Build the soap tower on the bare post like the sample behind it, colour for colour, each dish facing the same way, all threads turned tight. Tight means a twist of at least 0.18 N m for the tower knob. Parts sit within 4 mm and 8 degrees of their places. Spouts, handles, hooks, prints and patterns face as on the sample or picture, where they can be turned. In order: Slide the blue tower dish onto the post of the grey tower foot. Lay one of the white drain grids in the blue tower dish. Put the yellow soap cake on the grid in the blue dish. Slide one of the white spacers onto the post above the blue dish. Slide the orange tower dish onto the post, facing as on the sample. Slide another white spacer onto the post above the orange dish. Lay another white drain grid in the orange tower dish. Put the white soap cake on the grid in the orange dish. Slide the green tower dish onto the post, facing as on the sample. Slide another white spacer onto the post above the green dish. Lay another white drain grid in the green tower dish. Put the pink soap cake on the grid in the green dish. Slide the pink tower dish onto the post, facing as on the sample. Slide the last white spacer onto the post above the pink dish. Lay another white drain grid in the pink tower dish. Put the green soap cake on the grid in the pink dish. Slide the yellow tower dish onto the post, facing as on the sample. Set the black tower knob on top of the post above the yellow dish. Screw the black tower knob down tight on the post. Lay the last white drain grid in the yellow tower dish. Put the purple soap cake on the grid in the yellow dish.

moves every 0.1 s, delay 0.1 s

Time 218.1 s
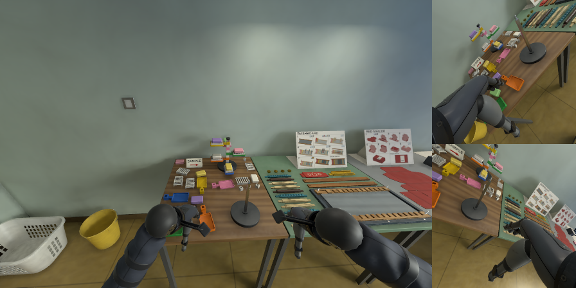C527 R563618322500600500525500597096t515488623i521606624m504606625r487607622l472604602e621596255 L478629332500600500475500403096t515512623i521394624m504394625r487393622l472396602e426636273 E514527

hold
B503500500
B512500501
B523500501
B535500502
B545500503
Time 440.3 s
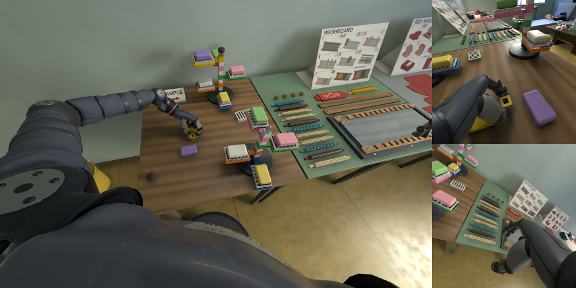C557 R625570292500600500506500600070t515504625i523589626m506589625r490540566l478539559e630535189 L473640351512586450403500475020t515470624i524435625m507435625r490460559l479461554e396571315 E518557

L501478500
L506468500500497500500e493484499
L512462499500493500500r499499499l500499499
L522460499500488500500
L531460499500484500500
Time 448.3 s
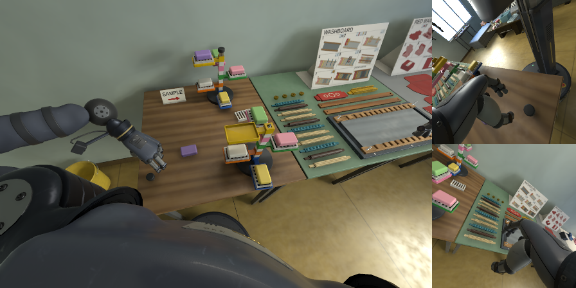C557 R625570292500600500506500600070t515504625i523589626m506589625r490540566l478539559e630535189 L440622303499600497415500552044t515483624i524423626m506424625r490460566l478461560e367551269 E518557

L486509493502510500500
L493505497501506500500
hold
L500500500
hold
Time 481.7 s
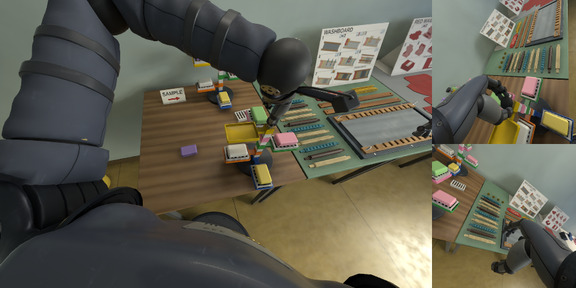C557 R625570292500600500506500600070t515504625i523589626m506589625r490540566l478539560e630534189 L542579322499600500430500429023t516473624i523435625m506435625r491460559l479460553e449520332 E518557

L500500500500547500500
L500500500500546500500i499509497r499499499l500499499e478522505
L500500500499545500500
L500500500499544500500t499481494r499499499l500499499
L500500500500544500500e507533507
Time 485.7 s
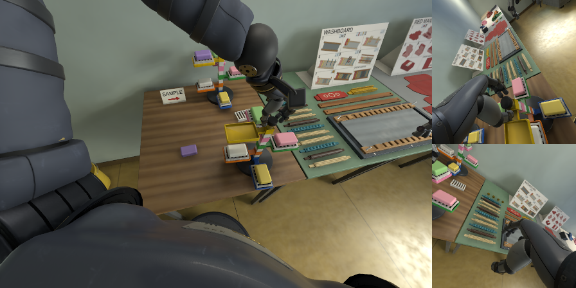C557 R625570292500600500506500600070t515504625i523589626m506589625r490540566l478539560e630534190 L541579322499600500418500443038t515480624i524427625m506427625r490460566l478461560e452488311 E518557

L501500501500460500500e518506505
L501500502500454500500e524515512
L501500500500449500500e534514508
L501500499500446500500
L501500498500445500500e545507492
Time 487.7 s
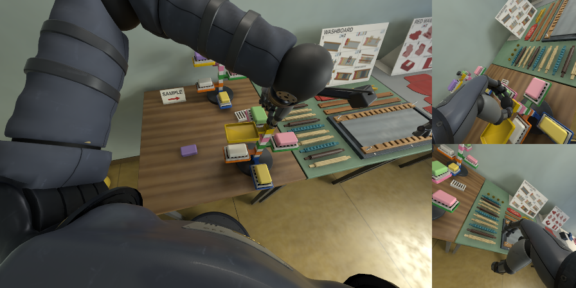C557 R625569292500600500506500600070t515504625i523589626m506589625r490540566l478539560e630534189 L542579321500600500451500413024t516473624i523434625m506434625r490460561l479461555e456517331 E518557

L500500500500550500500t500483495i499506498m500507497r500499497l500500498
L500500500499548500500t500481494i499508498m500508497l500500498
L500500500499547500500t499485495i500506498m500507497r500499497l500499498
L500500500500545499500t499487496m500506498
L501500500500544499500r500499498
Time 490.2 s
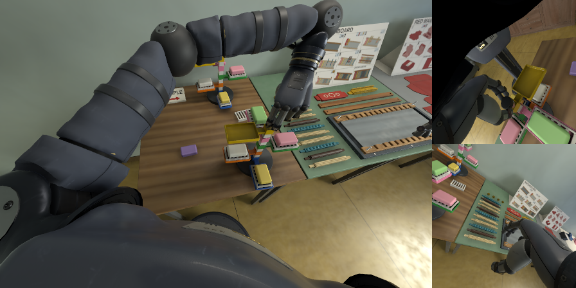C557 R625570292500600500506500600070t515504625i523589626m506589625r490540566l478539560e630534189 L542579321500600500537500593027t516475624i524433625m506433625r490457556l478458551e479538331 E518557

L500500500500495501500t500504500i500495500m500494500r500501502l500501501
L500500500501477500500t499504500i500496500r500502504l501502503e481499507
L499500501501457500500r500501503l501502506e462497512
L497500501500447500500r500501506l500500504
L498500500500445499500i500499500l500500502e446492509
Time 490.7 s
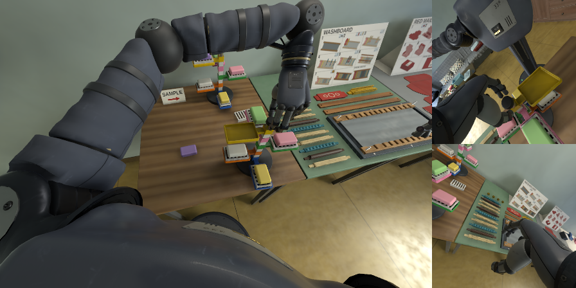C557 R625570292500600500506500600070t515504625i523589626m506589625r490540566l478539560e630534189 L542579322499600501485499599037t515479624i524427625m506427625r490459560l478460556e466537335 E518557

L499499500500445499500r500501505l500500502
L500499500500446499500r500500502e451483500
L500499500500447499500r500500502
L500499500500448499500l501500501e467464489
L500500499500452499500l501500501
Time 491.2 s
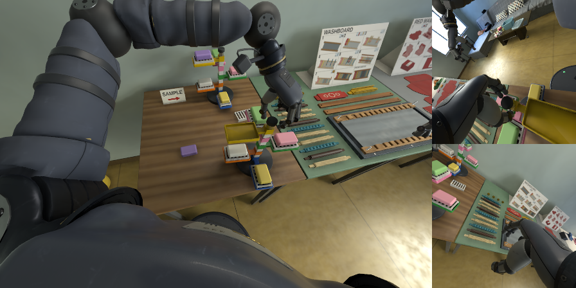C557 R625570292500600500506500600070t515504625i523589626m506589625r490540566l478539560e630534189 L542579322499600500406499534038t515480624i524427625m506427625r490460566l478460558e443525334 E518557

L500499499500458499500e490451479
L500499499500461499500l500501501e503444472
L500499499500463500500e515438464
L500500499500464500500
L500500500500465500500
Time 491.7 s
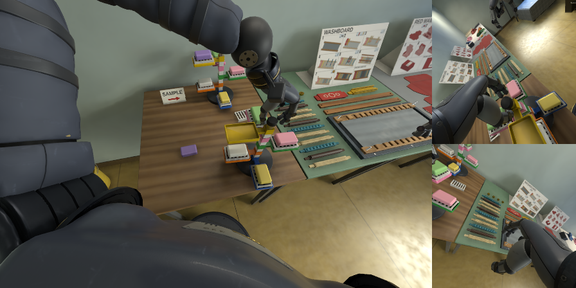C557 R625570292500600500506500600070t515504625i523589626m506589625r490540566l478539560e630534189 L542579321500600500404500472038t515480624i524427625m506427625r490460566l478461559e446496318 E518557

L500500500500464500500e526471471
L500500501500462500500e520491489
L500500501500460499500l501500500e518505504
L500500501500455499500e525511508
L501500500500449500500
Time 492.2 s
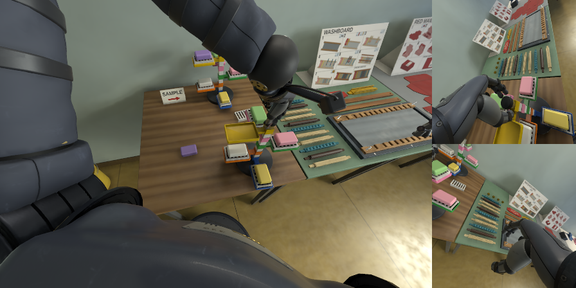C557 R625570292500600500506500600070t515504625i523589626m506589625r490540566l478539560e631534189 L542579322500600500454500411038t515480624i524427625m506427625r490460566l479461559e458491312 E518557

L501499499500446500500
L502499498500445500500e544509494
L501500498500446500500e538530514
L499502500499451500500t500495500i500504500m501504500e531541523
L498502502499469500500t500488500i500511500m501511500e518531518
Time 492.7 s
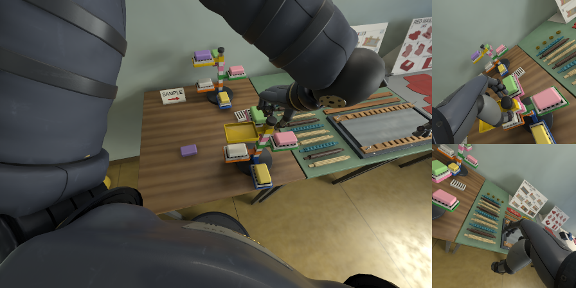C557 R625570292500600500506500600070t515504625i523589626m506589625r490540566l478539560e630534189 L542579322500600501539501408036t515479624i524427625m506428625r490460566l479461559e479500314 E518557

L499501500499488501500i500511500m500511500e507518510
L500500498500497501500t500495500i500508500
L500500499500498500500t501491497i499500499m499502498r500500499e500508506
Lt502479493i498506497m499508495r500500497l500500498e499510508
L499501500499499500500t503469488i498513495m499514493l501500497
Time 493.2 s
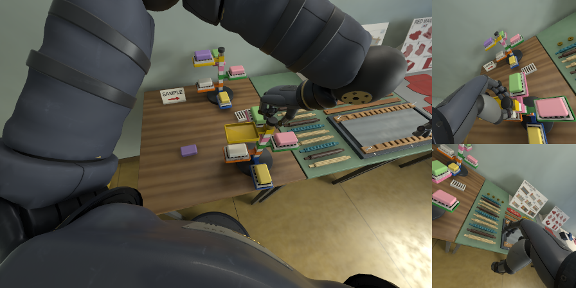C557 R625570292500600500506500600070t515504625i523589626m506589625r490540566l478539560e630534189 L542579322500600500550500413024t515473624i524434625m506434625r490460565l479461559e481507318 E518557

L499500500500498500500t503471489r500500497e499508505
L499499500500503500500t503469488i498515495m500516494r500500497l501499497e496511509
L499500500499521500500t503470488e484509513
L499500500500539500500t501478493i498511497m500512496r500500497l500500498
L499500500500547500500t501479493i498510497r500499497l500500498
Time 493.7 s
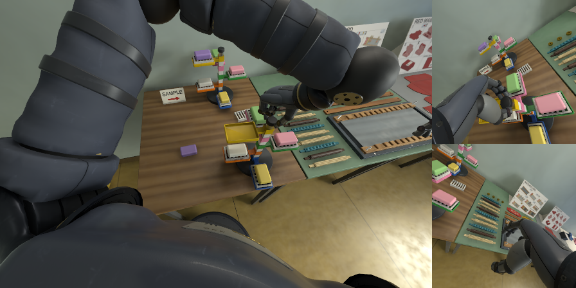C557 R625570292500600500506500600070t515504625i523589626m506589625r490540566l478539560e630534189 L542579321500600500524500403022t516472624i524435625m506434625r490460560l479460554e475511323 E518557

L499500500500548500500l500500498e459510518
L499500500499548500500t500475492i498512497m500513495r500499497l500499498
L499500500499548500500t500472490i498514496m500514494
L499500500500548499500t501469488i498515495m500515493r500499498l500499499e455517512
L500500500500548499500l500499499
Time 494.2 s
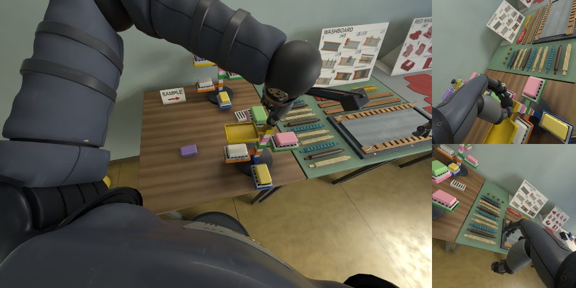C557 R625570292500600500506500600070t515504625i523589626m506589625r490540566l478539560e630534189 L542579321500600500433500426022t517472624i524435625m506435625r490458557l478459552e452518331 E518557

L500500500499548500500t500469488r500499499
L500500500499547500500r499499499
L500500500500545499500t499473489i498513495m499514494e479522505
L500500500500543499500t500469488i498515495m499515494
L500500500500542500500r500499500e500532507
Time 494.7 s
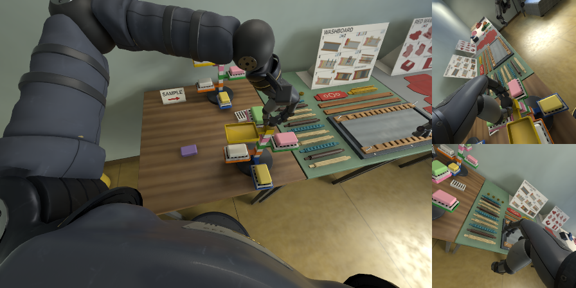C557 R625570292500600500506500600070t515504625i523589626m506589625r490540566l478539560e630534189 L542579321500600500400500492022t516472624i523435625m506435625r489457556l478459551e439530335 E518557

L500500501500543500500t499471488i498514495e508539508
L500500501499545500500t498476491i499511496m500512495
L500500500500548500500t498474490i498512496m500513494
L501500500500546500500t498471489i498514496m500514494
L501500500500540500500t498470488i498515495m500515493
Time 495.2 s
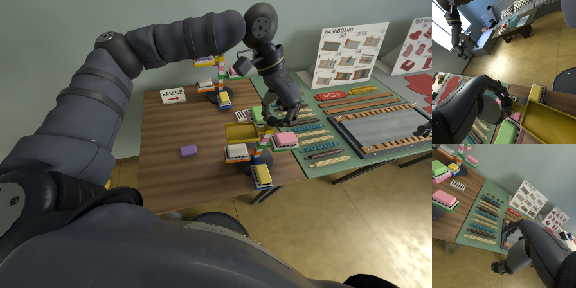C557 R625569292500600500506500600070t515504625i523589626m506589625r490540566l478539560e630534189 L542579322500600500426500567022t517472624i523435625m505435625r490457556l478459551e449546338 E518557

L501499500500535500500
L500499499501534500500t497470488e529499497
Re500499500 L500499499501534500500e530492496
L501499499501534501500
L500499499500534500500
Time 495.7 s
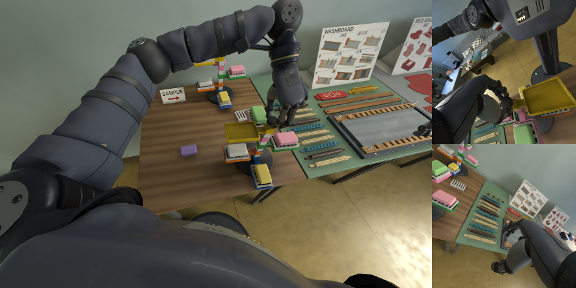C557 R625570292500600500506500600070t515504625i523589626m506589625r490540566l478539560e630535189 L542579321500600500479500598022t518472624i524435625m505435625r490457556l478459551e465547336 E518557

L500499499500534500500t495470488e531490492
Re500500500 L500499499501534500500e529481490
L500499499501534500500e528477489
L500499499500526501500t493470488e522481490
L499499499500514501500
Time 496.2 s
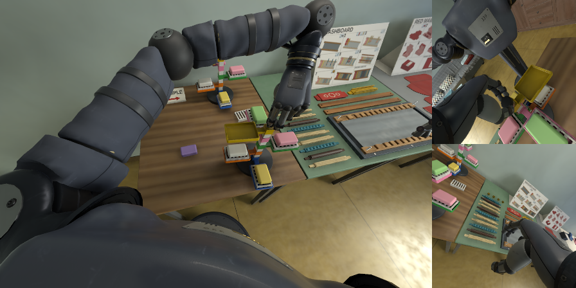C557 R625570292500600500506500600070t515504625i523589626m506589625r490540566l478539560e630534189 L542579321500600499534501594021t523471624i523434625m505437625r490457556l478459551e478539332 E518557

L498499500t486471488i498516495
hold
Lt484471488
Lt492485496i499508498m501507497
Lt501500500i501500500m501500500
Lt500501500i500499500m500498500
Lt499502500i500497500m500497500
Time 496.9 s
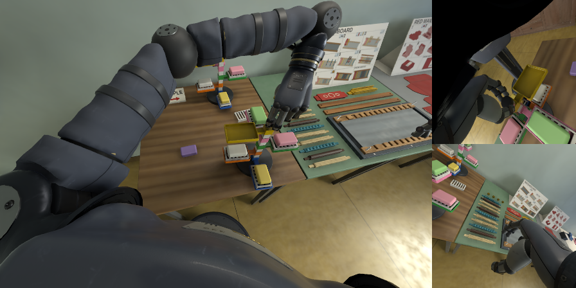C557 R625570292500600500506500600070t515504625i523589626m506589625r490540566l478539560e630534189 L542579321500600500538500593023t524472624i524433625m504436625r490457556l478459551e479539331 E518557

Lt499503500i500496500m499496500
Lt497507500i500494500m500493500r500501502l500501501
Lt494507500i500496500m501494500r500500504l501503503
Lt494504500m502496500r500501504l501502505
Lt495501500r500503504
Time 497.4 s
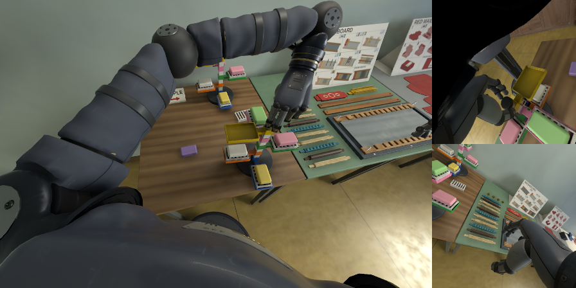C557 R625570292500600500506500600070t515504625i523589626m506589625r490540566l478539560e630534189 L542579321500600500538500592037t519480624i524427625m505428625r490457559l479461554e479539331 E518557

Lt497500500m501499500r500503504
Lt498500500r500501504l500500502
Lr500499503
Lr500500502l500500502
Lr500500502
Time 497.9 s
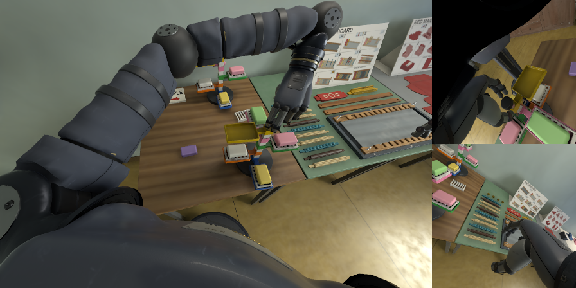C557 R625570292500600500506500600070t515504625i523589626m506589625r490540566l478539560e630534189 L542579322500600500538500592038t516480624i524427625m506427625r490460565l478461558e479539331 E518557

Ll501500502
R499500506500499500500 L500494500t499503500i500497500m500497500
R497500517500498500500e516541528 L499483499
R498501524e519570548 L498479499500498500500
R499501527500499500500e514574557 L496483499500497500500t500501500e493488500
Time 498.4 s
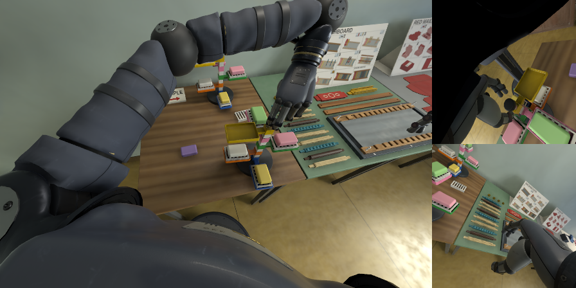C557 R624569298500600500504499600070t515504625i523589626m506589625r490540566l478539560e635549200 L541573321500600500537500593043t515482624i524424625m506424625r490460566l479461559e479536331 E518557

R497502527500499500500e505554554 L493488499500496500500
R494500526500498500500 L491488497500495500500
R492501527500498499500 L489489496500494500500
R488504538500497499500 L481493492500488500500
R483509552500495500500 L470497488500481500500
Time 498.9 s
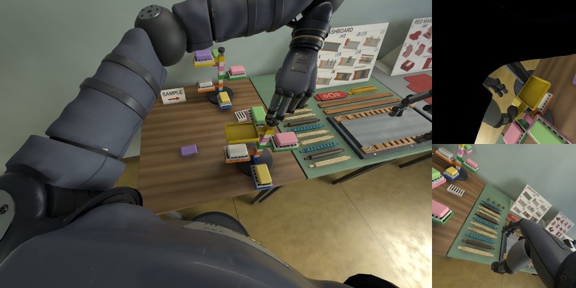C557 R621571314500600500500500600070t515504625i523589626m506589625r490540566l478539560e636568227 L536568319500600500525500597044t515483624i524424625m506424625r490460566l479461559e470532333 E518557

R475515558500495500500 L459500486500475500500
R468519555500495499500 L453500485499471500500e428499506
R463523548500495499500 L452500486499469500500e425498499
R461526542501495500500 L454500489500469500500e426500492
R460530538501496500500 L457500496500469500500e428500485
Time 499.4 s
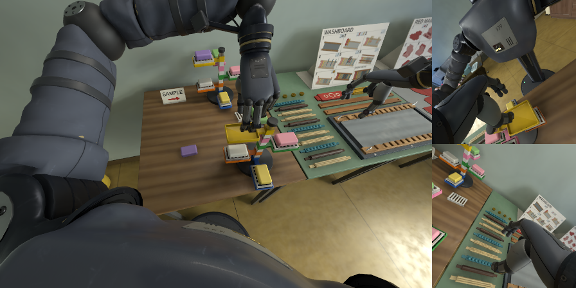C557 R605582342500600499491501600070t515504625i523589626m506589625r490540566l478539560e627576254 L513568312500600501474499597044t515483624i524424625m506424625r490460566l479461559e434532334 E518557

R457533535501496500500 L460500504499469500500
R455534533501495500500 L462501511499470500500
R455534532501495500500 L463501516500470500500
R455533532501496500500 L464500520500470500500
R455533532500496500500 L465500521500470500500e452506467
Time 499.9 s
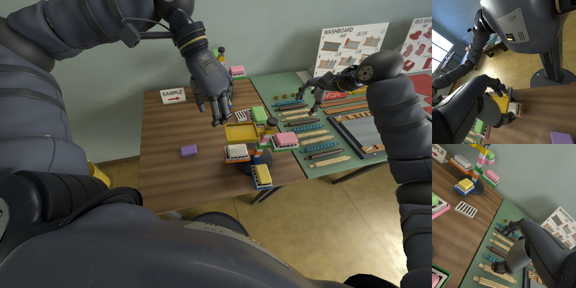C557 R581599360500600500482500598070t515504625i523589626m506589625r490540566l478539560e613584269 L492568318500600500426500567044t515483624i524424625m506424625r490460566l479461559e402535322 E518557

R455533532500496500500 L465501522500470500500
R455533532501495500500 L465501522500470500500
R455533532501495500500 L465501522500470500500
R456533532501496500500 L465501521500470501500
R457531531501496500500e464497524 L465501522500470501500
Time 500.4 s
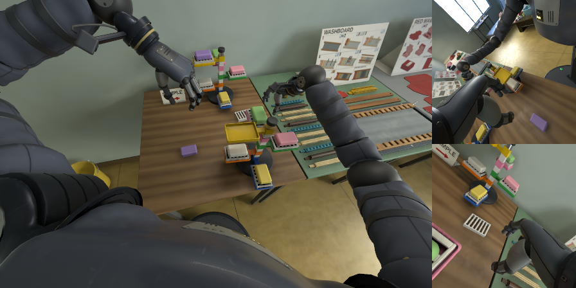C557 R556617377500600499474501597070t515504625i523589626m506589625r490540566l478539560e593588283 L474569330500600500401500517044t515483624i524424625m506424625r490460566l479461559e382540303 E518557

R460530529501496500500e464494522 L466500522501470500500
R470523523501497500500 L466500522501470500500
R479516515 L465501521500470501500
R491507508501499500500 L465501521500470501500
R498502503 L466500521500470500500
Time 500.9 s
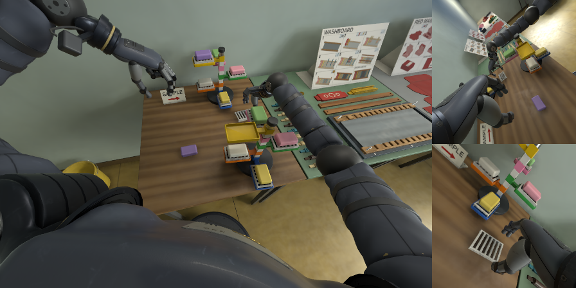C557 R542628388501600500469500595070t515504625i523589626m506589625r490540566l478539560e579586291 L455569342500600500408500461044t515483624i524424625m506424625r490460566l479461559e373546289 E518557

L467500521501470500500
L467501521501471501500
L470501518500474501500
L475501516500478500500
L483500511500484500500
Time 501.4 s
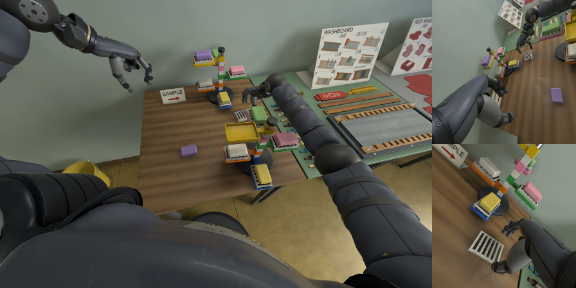C557 R542628388501600500469500595070t515504625i523589626m506589625r490540566l478539560e579586291 L438570352500600500438500422044t515483624i524424625m506424625r490460566l479461559e370550281 E518557

L489499507500490501500
L495499503
L499500501501499500500
hold
L500500499500500500500
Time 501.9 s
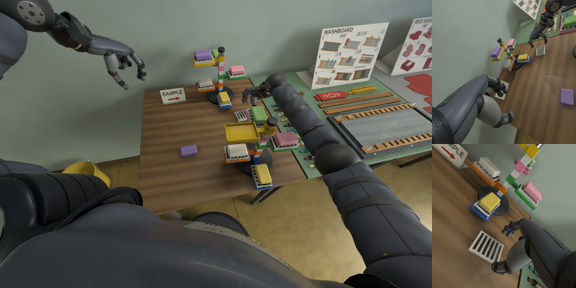C557 R542628388500600500469500595070t515504625i523589626m506589625r490540566l478539560e579586291 L435569354500600500446501416044t515483624i524424625m506424625r490460566l479461559e370550280 E518557

hold
Re505493502 L501500500
Re511485503
Re513481504
R500500500e511480505
Re509479505
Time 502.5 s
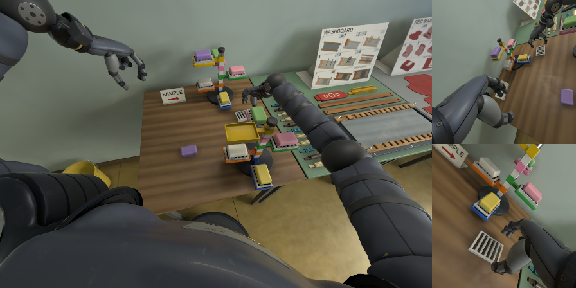C557 R542628388501600500469500595070t515504625i523589626m506589625r490540566l478539560e583579293 L435570354500600500445500416044t515483624i524424625m506424625r490460566l479461559e370550281 E518557

Re508479504
Re507479504
Re505479504
Re503478504
Re501478504
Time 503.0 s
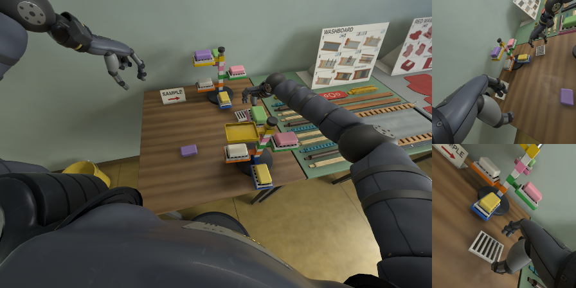C557 R542628388501600500469500595070t515504625i523589626m506589625r490540566l478539560e586567295 L435569354500600500445500416044t515483624i524424625m506424625r490460566l479461559e370550281 E518557

Re499478505
Re499484503
R500499500
hold
hold
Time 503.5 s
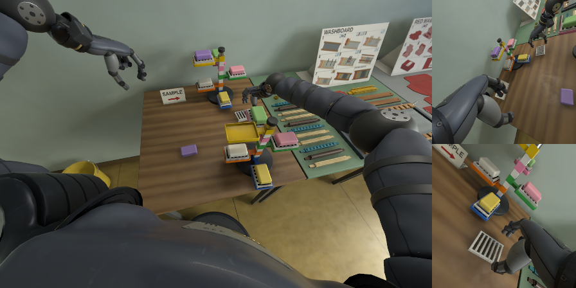C557 R542628388501600500469500595070t515504625i523589626m506589625r490540566l478539560e586561296 L435570354500600500445500416044t515483624i524424625m506424625r490460566l479461559e370550281 E518557

R500508500
R500516500
R499520500
R500518501500500501500
R500517500
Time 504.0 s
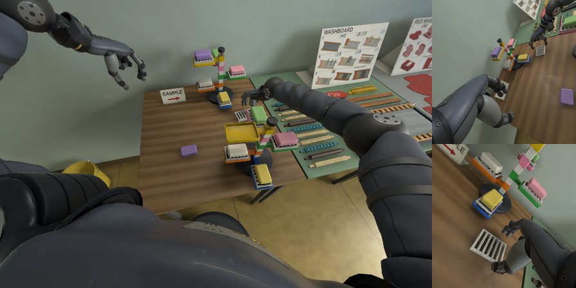C557 R541634388500600500469500595070t515504625i523589626m506589625r490540566l478539560e584566296 L435570354500600500445500416044t515483624i524424625m506424625r490460566l479461559e370550281 E518557

R501513500
R500507499
R500502500
hold
Rt500503500i500497500m500496500
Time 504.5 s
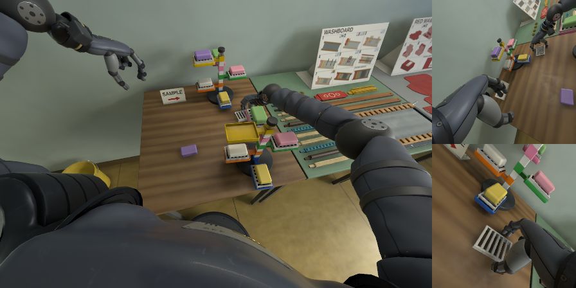C557 R542639388500600500469500595070t515504625i523589626m506589625r490540566l478539560e583568296 L435570354500600500445500416044t515483624i524424625m506424625r490460566l479461559e370550281 E518557

Rt500511500i500489500m500489500
Rt500507500i500494500m500493500
Rt500506500i500498500m500498500r500500499
Rt500513499i500496500m500495499r500500497l501501498
Rt501522497i499491499m500490498
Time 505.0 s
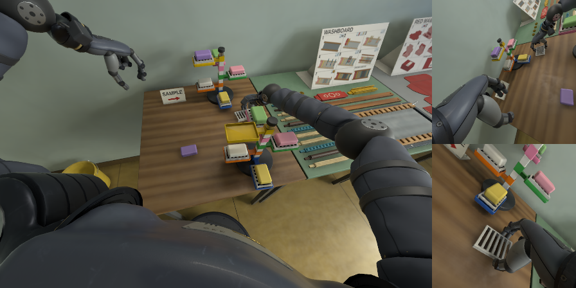C557 R542639388500600500469500595054t515513625i523582626m506582626r490540564l479539558e583568296 L435570354500600500445500416044t515483624i524424625m506424625r490460566l479461559e370550281 E518557

Ri499490499m500488497r500500497l501501497
Rt501522496i499487498m499486497r500500497
Rt501523496m499486497r500500497l500500498
Rr500500497l500500498
Rr500500497l500500498
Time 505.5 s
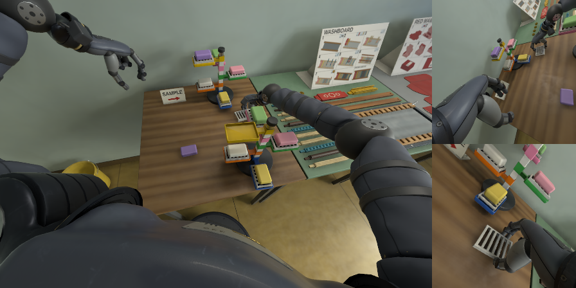C557 R542639388500600500469500595052t515513625i523581625m506581625r490540561l479540555e583568296 L435570354500600500445500416044t515483624i524424625m506424625r490460566l479461559e370550281 E518557

R500498500
R500488500r500501497l500501498
R499476499e507482501
R496464495500501500500
R490456490r499501499l500501498
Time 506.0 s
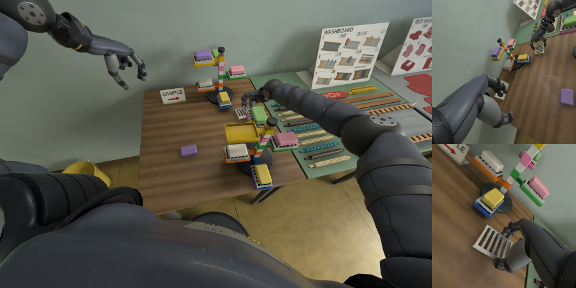C557 R541630387500600500470500595052t515513625i523581625m506581625r490541557l478541552e586562296 L435570354500600500445500416044t515483624i524424625m506424625r490460566l479461559e370550280 E518557

R482451482500502500500
R475449476500502500500e511463497 Le500501500
R471449473499502500500t501523496i500489499r500501499e506461497
R471449472499503500500
R471450470499503500500
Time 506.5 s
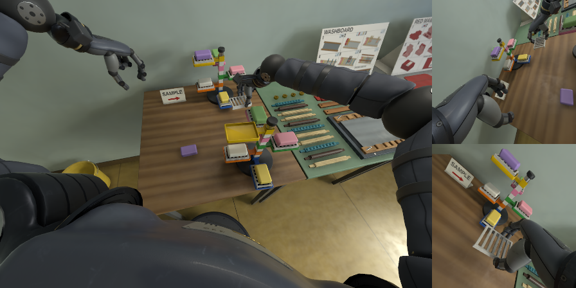C557 R528603375500600500474500596052t515513625i524581625m506581625r490542556l478542551e591543295 L435569354500600500445500416044t515483624i524424625m506424625r490460566l479461559e370550281 E518557

R473451467500503500500
R478454462500503500500e502465492
R483458456499503500500
R490465449499504500500
R497472443499504500500
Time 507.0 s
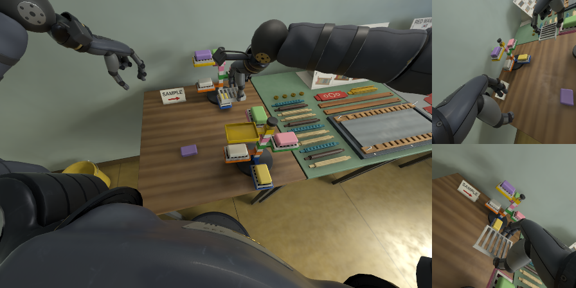C557 R518580353500600501480499598052t515513625i524581625m506581625r490543556l478542551e594526290 L435570354500600500445500416044t515483624i524424625m506424625r490460566l479461559e370550281 E518557

R506481440499504500500e522478478
R512489439499504500500e524481476
R515499443499504500500e523489478
R515508451499503500500e520496482
R510516468498502500500
